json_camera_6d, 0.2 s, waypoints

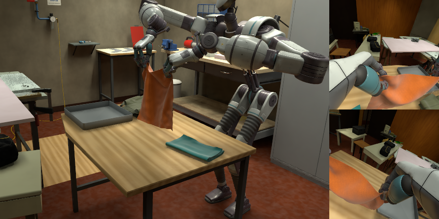R -111 -248 1747, 5 98 20, -81 16 -57, 0, tips 19 51 153, 31 61 155, 5 63 156. L 23 -181 1556, -39 56 73, 82 -15 55, 0, tips 23 -54 151, 32 -71 155, 7 -64 152. Base. Camera 1372, 3 -95 -31
{"right": {"position": [-0.111, -0.248, 1.747], "rotation": [0.588, 0.129, -0.798, -0.807, 0.158, -0.569], "gripper": 0.000, "thumb": [0.019, 0.051, 0.153], "index": [0.031, 0.061, 0.155], "middle": [0.005, 0.063, 0.156]}, "left": {"position": [0.023, -0.181, 1.556], "rotation": [-0.419, -0.812, 0.407, 0.822, -0.149, 0.550], "gripper": 0.000, "thumb": [0.023, -0.054, 0.151], "index": [0.032, -0.071, 0.155], "middle": [0.007, -0.064, 0.152]}, "base": [0.000, 0.000, 0.000]}

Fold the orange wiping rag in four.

{"right": {"position": [-0.093, -0.250, 1.761], "rotation": [0.588, 0.129, -0.799, -0.807, 0.162, -0.568], "gripper": 0.000, "thumb": [0.025, 0.083, 0.139], "index": [0.028, 0.040, 0.145], "middle": [0.007, 0.051, 0.149]}, "left": {"position": [0.042, -0.181, 1.569], "rotation": [-0.418, -0.806, 0.418, 0.827, -0.147, 0.543], "gripper": 0.000, "thumb": [0.025, -0.078, 0.140], "index": [0.029, -0.050, 0.146], "middle": [0.007, -0.059, 0.150]}, "base": [0.000, 0.000, 0.000]}
